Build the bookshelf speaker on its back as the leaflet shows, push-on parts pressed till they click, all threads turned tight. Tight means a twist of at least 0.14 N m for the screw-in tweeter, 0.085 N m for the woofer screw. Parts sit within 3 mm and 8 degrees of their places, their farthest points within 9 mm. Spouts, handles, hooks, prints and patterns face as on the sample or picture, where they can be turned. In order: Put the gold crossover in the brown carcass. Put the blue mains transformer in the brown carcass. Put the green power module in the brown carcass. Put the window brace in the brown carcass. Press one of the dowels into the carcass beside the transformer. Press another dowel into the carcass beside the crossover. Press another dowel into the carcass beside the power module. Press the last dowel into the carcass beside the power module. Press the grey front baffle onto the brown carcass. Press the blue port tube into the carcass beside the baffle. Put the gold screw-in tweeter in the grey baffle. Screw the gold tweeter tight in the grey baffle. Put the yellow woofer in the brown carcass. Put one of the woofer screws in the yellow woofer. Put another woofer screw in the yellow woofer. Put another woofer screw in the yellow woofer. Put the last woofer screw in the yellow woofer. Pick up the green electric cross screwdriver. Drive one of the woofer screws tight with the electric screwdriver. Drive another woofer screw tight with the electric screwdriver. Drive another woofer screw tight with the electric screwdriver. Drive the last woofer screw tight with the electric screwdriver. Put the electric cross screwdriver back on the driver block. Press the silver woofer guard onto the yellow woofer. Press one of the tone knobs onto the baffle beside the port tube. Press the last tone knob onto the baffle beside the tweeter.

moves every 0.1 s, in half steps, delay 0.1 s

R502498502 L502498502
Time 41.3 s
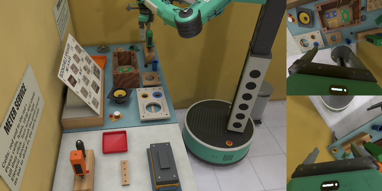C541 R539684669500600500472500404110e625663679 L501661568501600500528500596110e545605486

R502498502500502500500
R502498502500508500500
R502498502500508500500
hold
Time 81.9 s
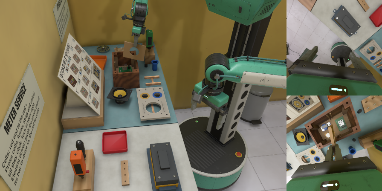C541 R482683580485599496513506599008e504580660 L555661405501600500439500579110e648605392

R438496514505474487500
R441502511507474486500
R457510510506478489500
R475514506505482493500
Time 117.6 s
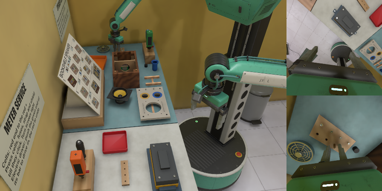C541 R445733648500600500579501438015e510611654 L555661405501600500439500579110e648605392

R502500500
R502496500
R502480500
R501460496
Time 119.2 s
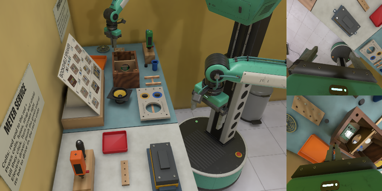C541 R447701605499600500578501438006e504592658 L555661405501600500439500579110e648605392

R504518499
hold
hold
hold
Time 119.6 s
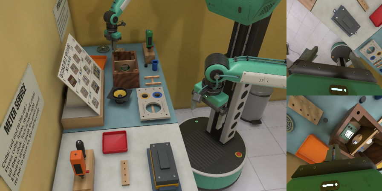C541 R447704605499600500578501438006e504595656 L555661405501600500439500579110e648605392

R502500500
R502502500498500502500
R502502500
R502504502
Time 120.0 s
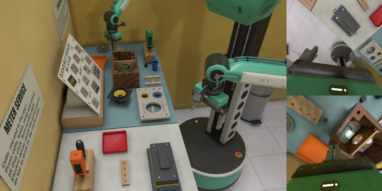C541 R447704605498600499578501438006e504595656 L555661405501600500439500579110e648605392

R504506501
R504508501
hold
hold
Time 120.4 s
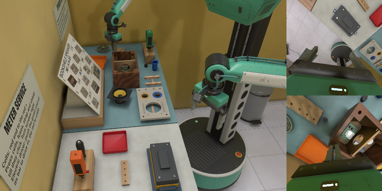C541 R447706605498600499578501438006e504596656 L555661405501600500439500579110e648605392

hold
R502508500
R502516500
R502524502
R502532502
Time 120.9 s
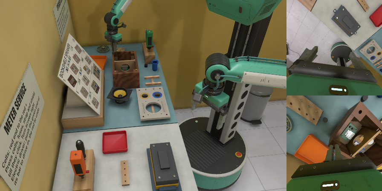C541 R447707605498600499578501438006e504597656 L556661405501600500439500579110e648605392

R505532503
R505536503
R505536505
hold
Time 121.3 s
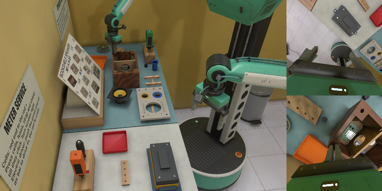C541 R447709605497600499578502438007e504600655 L556661405501600500439500579110e647605392

hold
hold
R505510503
R502500502500500500510
R502498500
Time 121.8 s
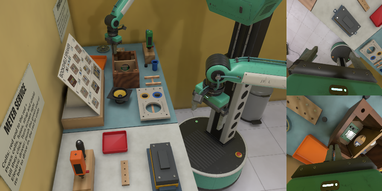C541 R447710605497600499578501438006e504600655 L556661405501600500439500579110e647605392

hold
hold
R504494499
R502482500
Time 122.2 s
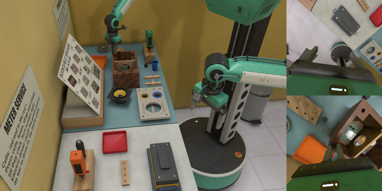C541 R447710605498600499578501438016e504600655 L555661405501600500439500579110e647605392

R500472502
R502480502
hold
hold
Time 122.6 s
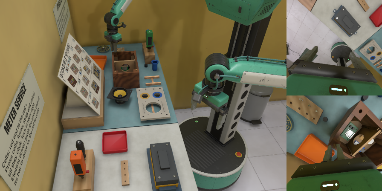C541 R447706605497600499578501438016e504597656 L555661405501600500439500579110e648605392

R502498500500500500483
hold
hold
hold
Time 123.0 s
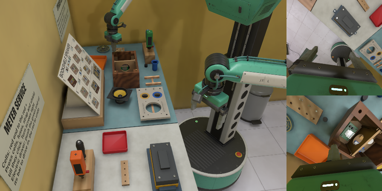C541 R447706605498600499578501438000e504597656 L555661405501600500439500579110e648605392

hold
R504500501502500500500
R505506503502500498500
R505516503502500498500
R507526503
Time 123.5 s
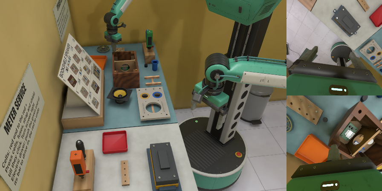C541 R447706605498600500578501438000e504597656 L556661405501600500439500579110e648605392

R507536505
R507544505
R508544507
R507538505
